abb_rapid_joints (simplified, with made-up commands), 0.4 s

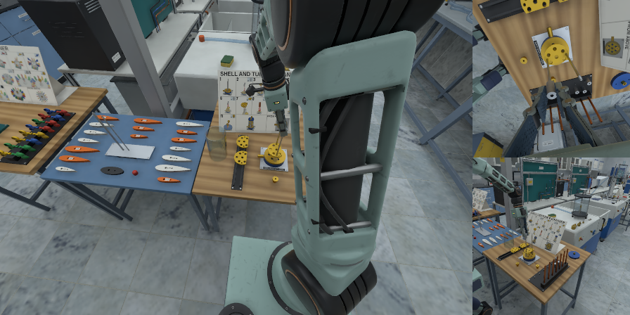R joints -38 23 -28 105 -10 59 -73, 476 28 239, 0 -33 -94, 100 0 0, 18. Torso joints 378. Base. Camera -8 143 704, 58 7 -81, 12 -99 0
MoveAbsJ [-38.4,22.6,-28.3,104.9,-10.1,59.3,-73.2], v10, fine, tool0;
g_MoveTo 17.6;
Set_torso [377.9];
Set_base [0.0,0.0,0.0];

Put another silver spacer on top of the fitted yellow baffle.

MoveAbsJ [-37.2,28.8,-27.1,108.6,-8.6,50.0,-71.9], v200, fine, tool0;
g_MoveTo 8.6;
